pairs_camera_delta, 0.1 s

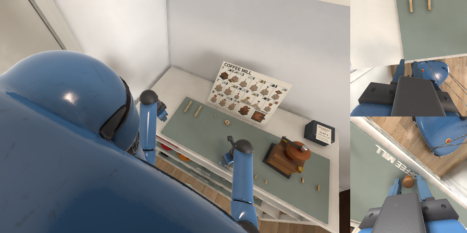R 298 258 840, 0 54 84, -95 27 -17, 44. L -70 6 841, 19 38 91, 67 62 -40, 23. Base. Camera 882, 0 -54 -84

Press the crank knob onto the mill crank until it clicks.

R: position x=+0 y=+0 z=+0 rotation rx=+0.1 ry=+0.0 rz=+0.0 grip=-25 | L: position x=+0 y=+0 z=+0 | base forward=+0 left=+0 turn_left=+0.0
